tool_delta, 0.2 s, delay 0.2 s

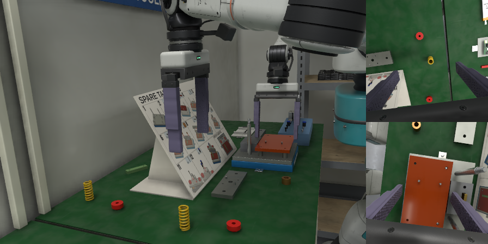R 285 284 1005, -8 98 -20, -91 0 41, 109. L 5 166 619, 0 100 1, -41 0 -91, 128. Base. Camera 370, -1 22 98, 100 6 0

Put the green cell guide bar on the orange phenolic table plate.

R502499491500500499500 L500500500 B500500500
